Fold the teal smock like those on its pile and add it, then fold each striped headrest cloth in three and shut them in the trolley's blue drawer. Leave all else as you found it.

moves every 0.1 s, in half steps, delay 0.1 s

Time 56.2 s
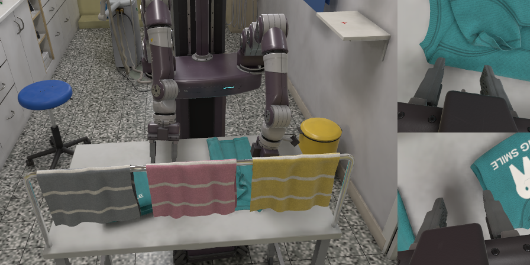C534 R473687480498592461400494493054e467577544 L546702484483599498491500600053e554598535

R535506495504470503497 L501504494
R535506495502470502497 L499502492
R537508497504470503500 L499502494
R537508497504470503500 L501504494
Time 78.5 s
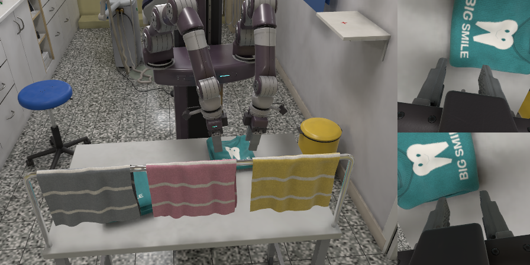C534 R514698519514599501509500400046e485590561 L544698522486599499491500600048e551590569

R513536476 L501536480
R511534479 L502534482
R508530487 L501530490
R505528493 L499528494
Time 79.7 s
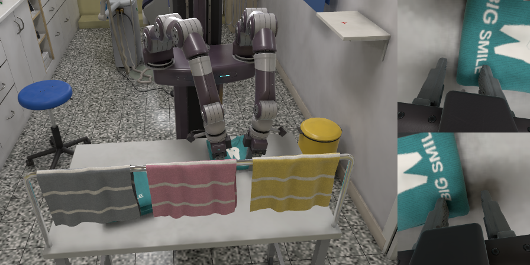C534 R517718514514599501509500400049e489607554 L544717517486599499491500600048e551605560

R500508502 L498508502
R498506502 L498506502
L500504502
hold
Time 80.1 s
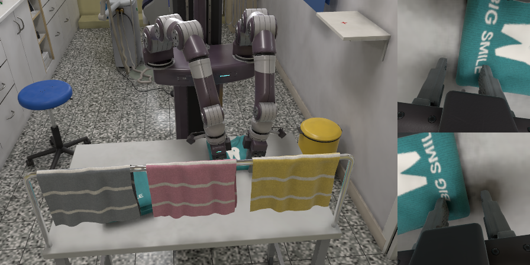C534 R517719514514599501509500400049e489608553 L544718517486599499491500600048e551606560

R500500500
hold
R500500502500500500497 L498504502500500500497
R500502502506500501500 L497504504508500501500
R500504502514500502494 L499504504514500500495
R499504504516500500500 L499504504516500500500
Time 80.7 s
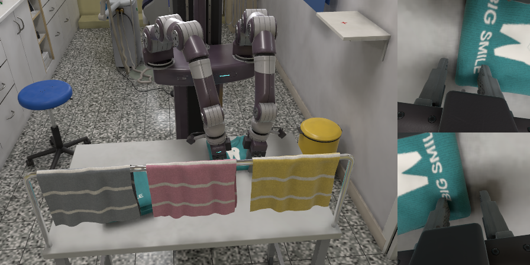C534 R517719514513599506508505401040e489610552 L544718518486599504491494599041e551608559

R499502506514500500494 L499504506514500502493
R499502508510500501500 L499502510508500501500
R499502510506500501494 L499502510506500501494
R499500510 L498502512
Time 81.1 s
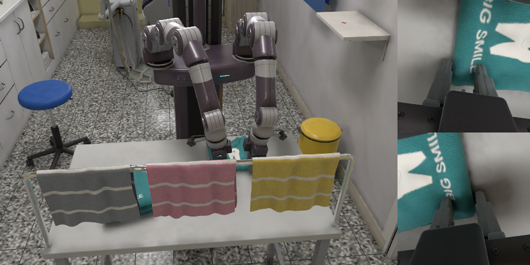C534 R517719515513598514508513401028e489613551 L544718519485598512491487599028e551611558

R497500510500500500492 L499502510500500500492
R497500510 L499500510498500500500
R499500510496500499494 L499502510496500499494
R499500510494500499500 L498502512494500499500
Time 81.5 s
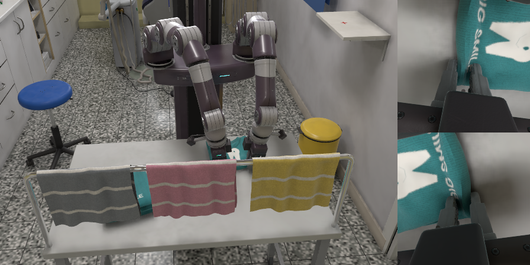C534 R517719516513598513508512401016e489611552 L544718520485598511491488599017e551609559

R498500512492500499492 L498500512492500499491
R499500510492500499492 L499500510490500501492
R499502510492500501495 L501502510492500501494
R499502508494500501495 L501502508494500499494
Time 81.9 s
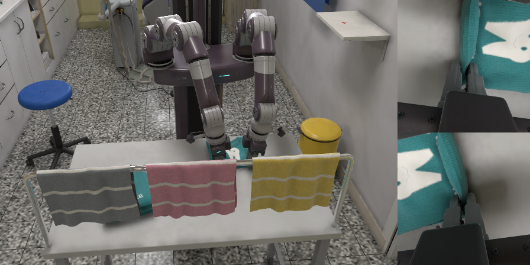C534 R517719518514599508508507401008e489608553 L544718521485599505491494599012e551606560

L499502506498500500495
L499504504500500500495
hold
hold
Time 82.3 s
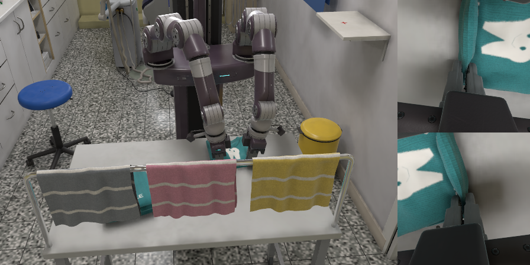C534 R517718518514599506509505400007e489607554 L544718522485599503491495600009e551605561

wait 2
R497488506498500500500 L499488506498500500500
R499472510496500499500 L499472508496500499500
R498460514494500499500 L498462512494500499500
R498454514492500499500 L498456514492500499500
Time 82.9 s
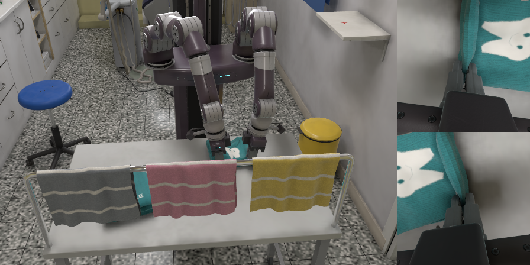C534 R517714519514599503509502400007e489602556 L544713523486599501491498600008e551600563

R497450520492500501500 L497450520492500499500
R497448524494500501500 L497448524494500499500
R496446530494500499500 L498446528494500499500
R498444532492500499500 L498444532494500499500
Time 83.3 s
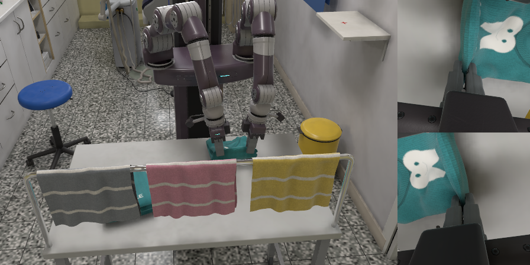C534 R517704523514599498508497400007e487590563 L543704527486599495491504600008e550589570

R497444534492500501500 L497442534492500499500
R496444532494498501500 L496442532492500499500
R496444530492498499500 L496442528492500499500
R496444528490500499500 L496442528492500499500
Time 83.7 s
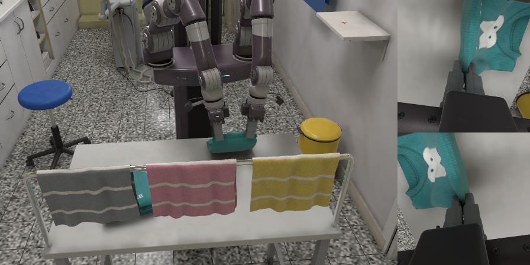C534 R516691530515598491509489401007e485579573 L543690534487598488491511599008e550577581

R496442526490500499500 L496442526490502501500
R499442524490500501500 L499442524490502501500
R499446520490500501500 L500446518490500499500
R498450514492500499500 L498450512490500499500
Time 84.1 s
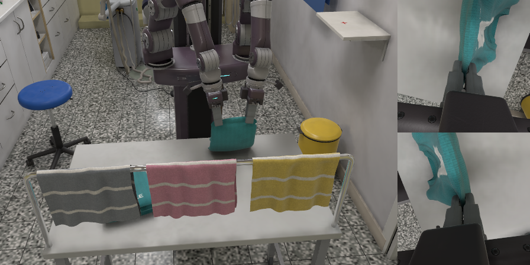C534 R515680535516597484509482402007e481570583 L542680538487597481491518598008e550568593

R497454506494500499500 L497452506492500499500
R498456502494500499500 L498454502
R500458500496500501500 L500458500496500499500
R500458500496500501500 L500460498
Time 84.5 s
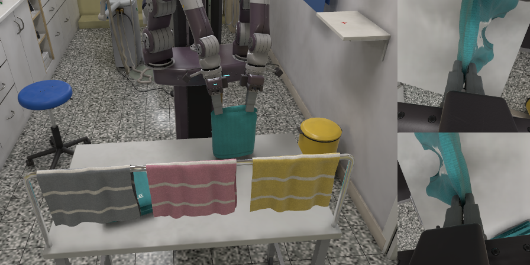C534 R515671536517596479508477403007e477565589 L542670539488596477492523597008e549564601

R500460498496500499500 L500462498496500499500
R501464496496500499500 L501464496494500499500
R501468492494500499500 L499466492494500499500
R499472490 L499468490496500499500
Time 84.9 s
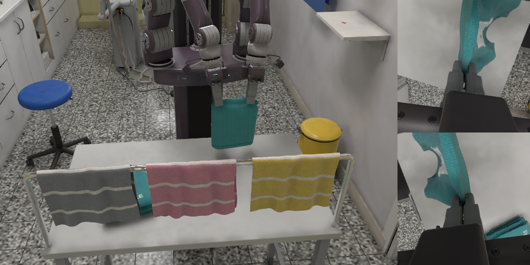C534 R516662534517595475508473404007e475563593 L542661538489595472492527596008e549561606

R499482494 L499482494
L500494498498500500500
R500498500498500500500
R500498502
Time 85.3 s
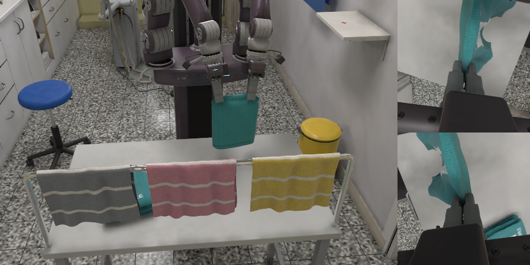C534 R516660533517595474508473404007e474562594 L542659537489595472492528596008e549561607

hold
hold
hold
hold
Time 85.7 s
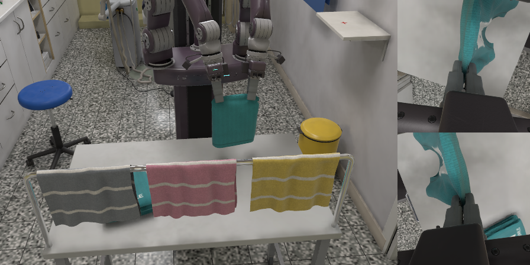C534 R516660533517595474508472404007e474562594 L542659537489595472492528596008e549561607

hold
hold
hold
hold
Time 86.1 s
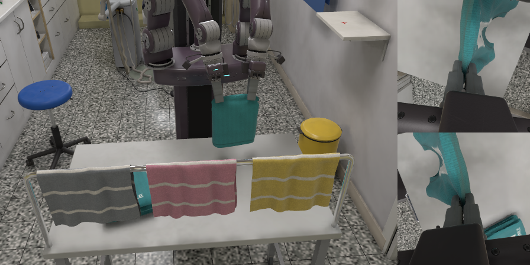C534 R516660533517595474508472404007e474562594 L542659537489595472492528596008e549561607

hold
hold
hold
hold
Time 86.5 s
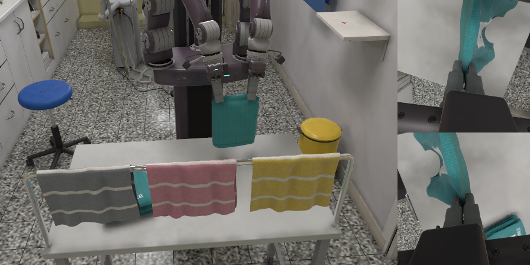C534 R516660533517595474508472404007e474562594 L542659537489595472492528596008e549561607

hold
hold
hold
hold
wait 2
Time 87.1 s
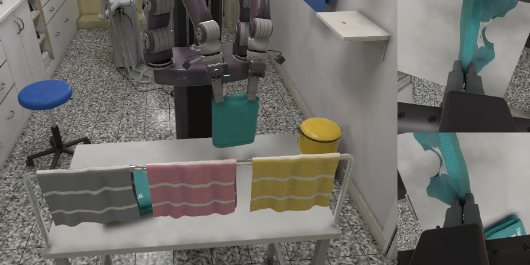C534 R516660533517595474508472404007e474562594 L542659537489595472492528596008e549561607

hold
B501494500
B504482499
B507468498
B509456497
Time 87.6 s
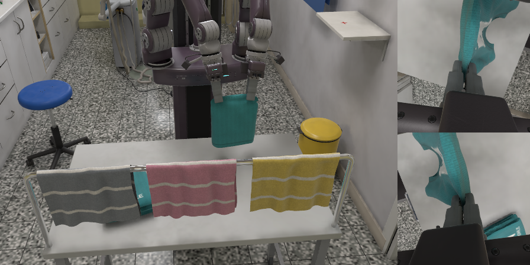C534 R512659532516595474508472404007e467562592 L539659536488595471492528596008e542561604

B511447496
B513441496
B513440496
B513443496
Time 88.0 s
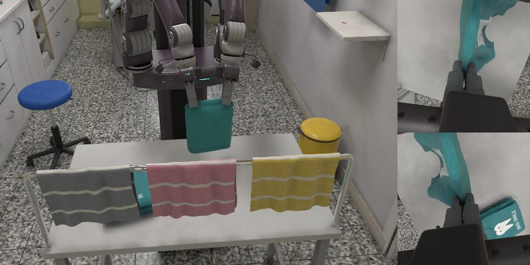C534 R484660522516595474507472404007e444562583 L511659525488595472493528596008e519561595

B511448497
B509457498
B507469498
B504483498
